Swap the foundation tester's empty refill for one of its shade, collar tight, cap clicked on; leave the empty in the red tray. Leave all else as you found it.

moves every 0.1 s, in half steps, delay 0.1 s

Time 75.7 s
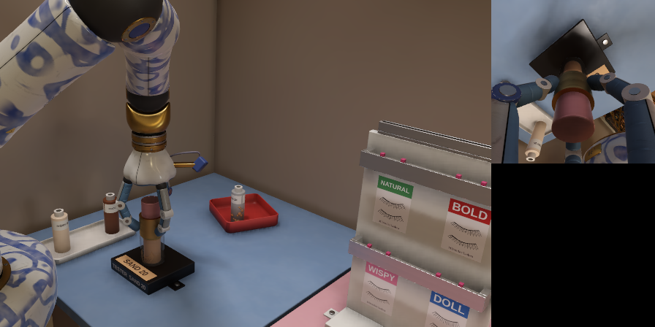C520 R462609454500600500458500409038t500473646i524513646m477513646e468505383

R500498498500612498500m534480477
R500496500500614498500e464462525
R500496500500614500500
R500498500500612500500
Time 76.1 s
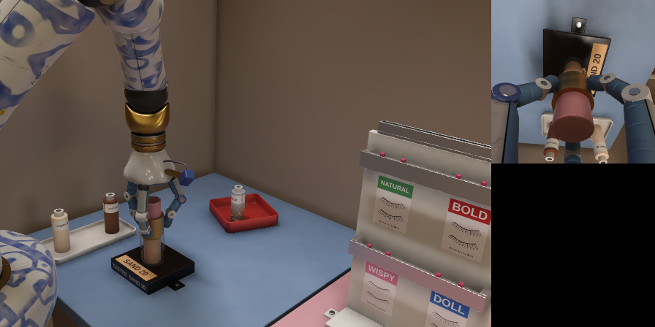C520 R462609454500600500405500469038t500473646i523513646m477513646e461497389

R500496500500612500500
R500496498500612500500
R500496498500614500500
R500496500500614500500
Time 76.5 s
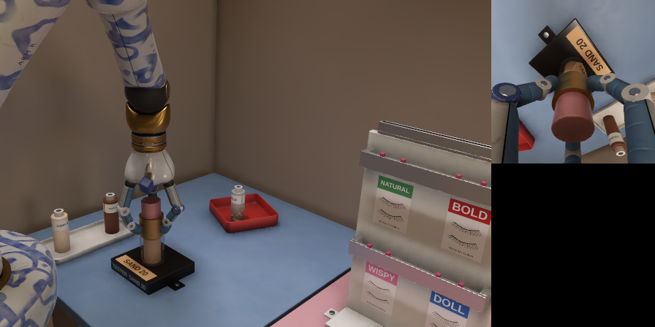C520 R462609453500600500408500540038t500473646i523514646m476513646e453491395

R500496500500612500500m534481478e470482524
R500496500500612500500
R500496500500612500500
R500496500500612500500
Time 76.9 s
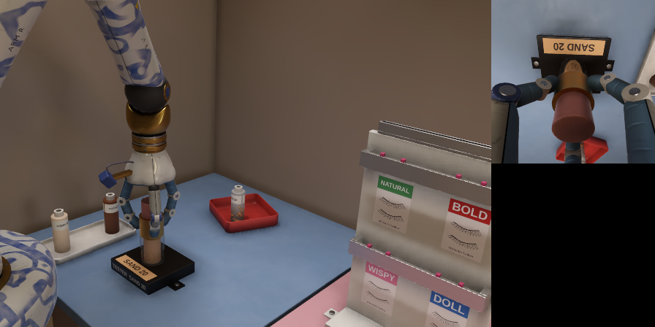C520 R462609453499600500478500598038t500473646i523513646m477513646e446487401

R500496500500614500500
R500496500500612500500
R500496500500612500500e478492514
R500496500500612500500
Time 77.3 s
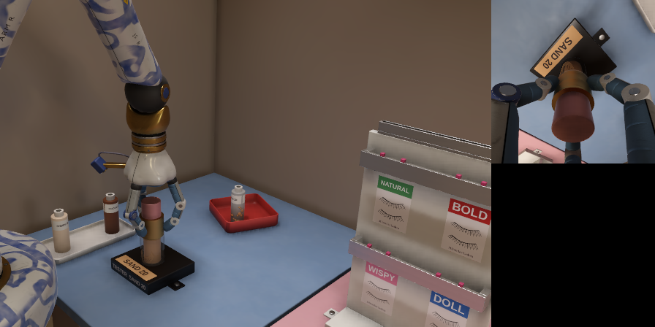C520 R462609453500600500557500582038t500473646i523513646m477513646e440484406

R500496500500612500500
R500496500500614500500
R500496500502614500500
R500494500502612500500
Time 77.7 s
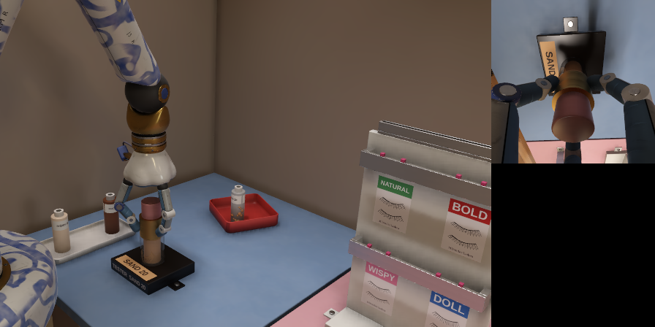C520 R462610453500600500597501523038t500473646i523513646m477513646e436483410

R500494500500612500500
R500496500500612500500i466483478m534482478e488496510
R500496500500612500500
R500494500502614500500
